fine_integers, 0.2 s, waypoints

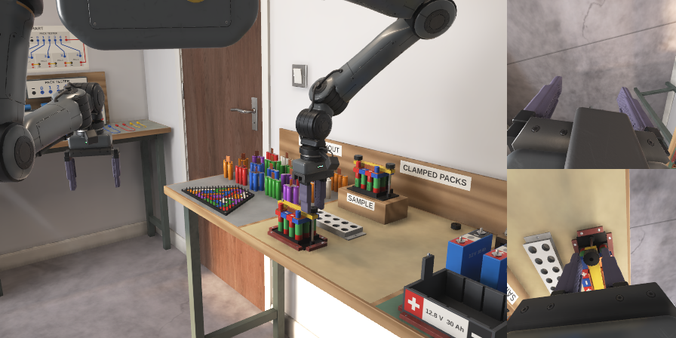R 178 -343 110, 0 0 -100, -39 92 0, 33. L 261 187 184, 0 0 -100, 0 -100 0, 94. Base. Camera -907 2 523, 95 -17 -27, -18 -98 -2
17770,-34305,10972,6325,-30759,-18,3343,26090,18660,18427,-31415,1,0,9400,0,0,0

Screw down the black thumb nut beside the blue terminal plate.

17741,-34305,10995,13328,-28436,-17,3342,26066,18670,18454,-31416,1,-1,9400,4,0,1
